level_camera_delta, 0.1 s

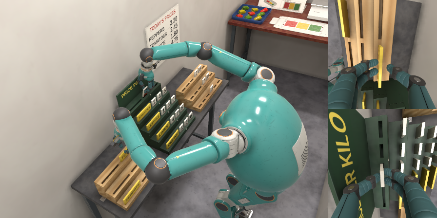R -170 942 1170, -16 98 11, 83 19 -52, 3, tips 0 -11 145, 12 9 147, -12 9 146. L -264 1015 823, -13 99 8, -83 -16 53, 18, tips 0 18 145, 12 -17 146, -12 -17 147. Base. Camera 1191, -5 68 73, 100 7 0

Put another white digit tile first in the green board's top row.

R499510501500500501497t500512494i500490496m500490496 L500500500500500500501t500501500i500499500m500501500 B500500500
